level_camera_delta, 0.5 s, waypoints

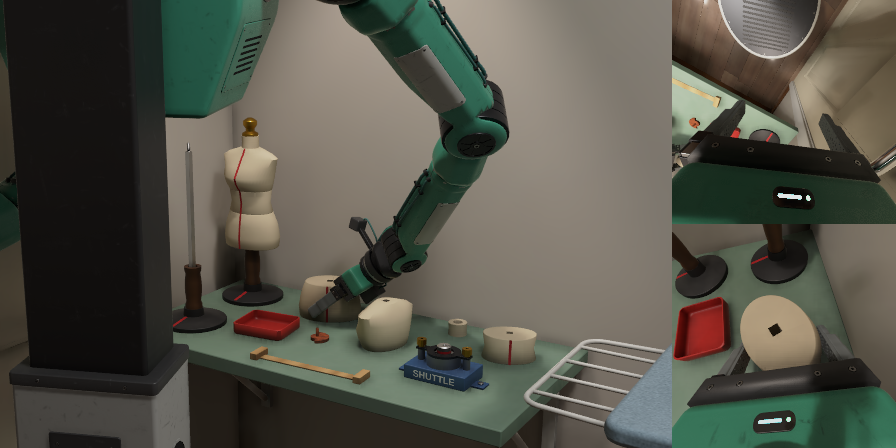R -8 634 1844, -64 65 41, 53 -1 85, 94. L -339 461 1567, 0 100 0, -99 0 17, 110. Base. Camera 659, 0 25 97, 100 -1 0

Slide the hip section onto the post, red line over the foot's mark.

R500484500500500500490 L500500500500500500500
